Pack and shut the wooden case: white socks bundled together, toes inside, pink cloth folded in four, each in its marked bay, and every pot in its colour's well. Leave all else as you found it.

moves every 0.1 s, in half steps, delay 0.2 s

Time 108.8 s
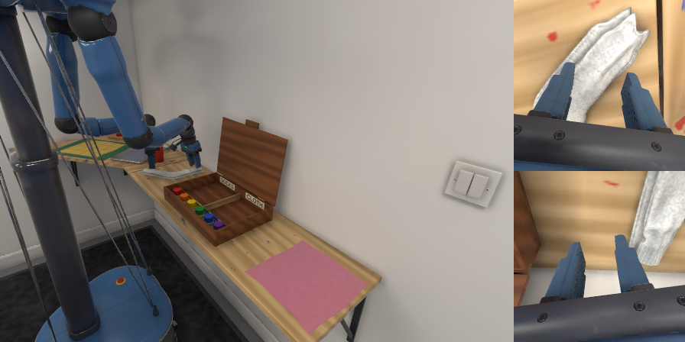C524 R430635563513598513415505552039e396575477 L370643579501600500460500592060e308577530

R546484385490468501500 L520498496500430500500
R548484385490468501500 L519498494500430500500
R548482387490468501500 L519498494500430500500
R548482385491466503505 L519502494500430500500
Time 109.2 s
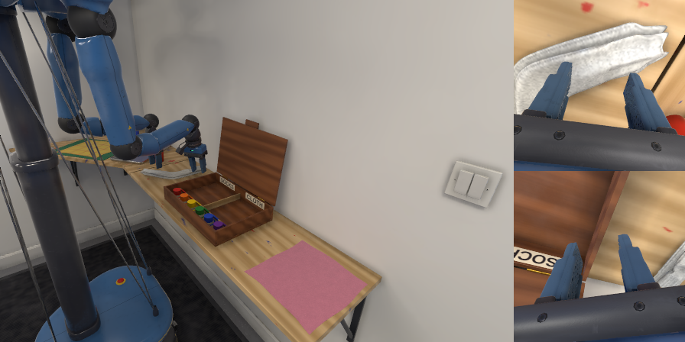C524 R440630537510599509405507529042e393578462 L375643578500600501418500557060e310577532

R546482385491466503500 L516524497500440500500
R546482385491468503500 L512548498499454498500
R546482385492468503500 L508556497499474498500
R546482385492468503504 L504550499
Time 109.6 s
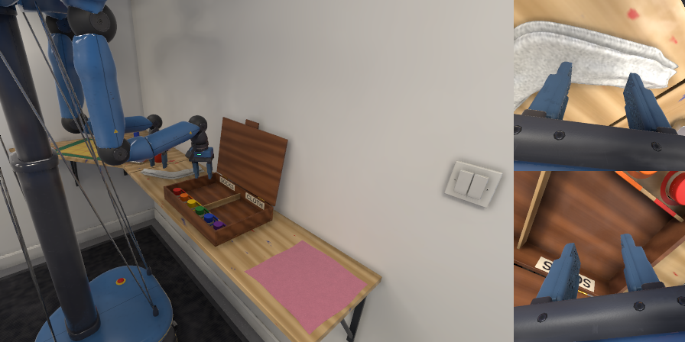C524 R450626512505600506400505503047e388578456 L379646577500600501401500512060e312578534

R545486390492468503500 L500530500
R543494397492470503500 L500512500500500500500
R530514427492480503500
R517532463494490502500
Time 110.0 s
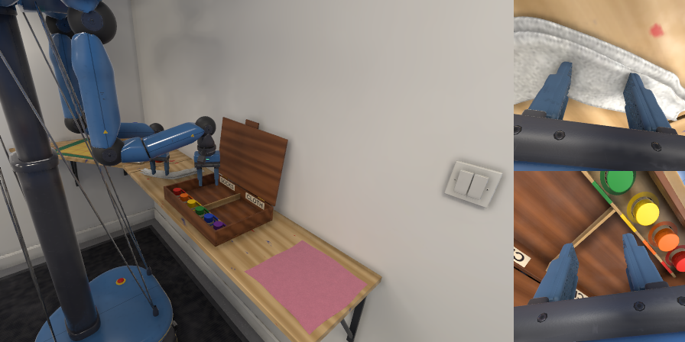C524 R460622488502600503402502479051e387578456 L379654577500600500400500505060e313578535

R508526487
R503512497
hold
R501502502500498500500
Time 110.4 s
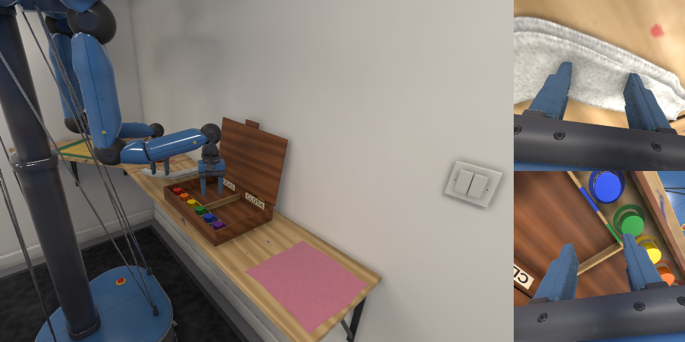C524 R463626480500600500404500472051e387578456 L379654577500600500400500505060e313578535

R501502502
R501502502500500500500
hold
hold
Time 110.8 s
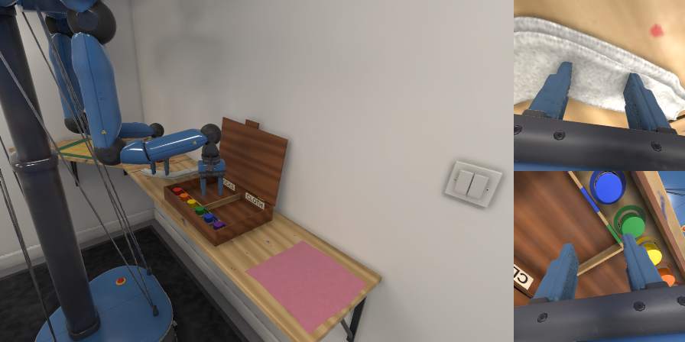C524 R463626480500600500404500472051e387578456 L379654577500600500400500505060e313578535

L498508501500500500493
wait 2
L499508498500500500504
L497508499500500500493
R500502500
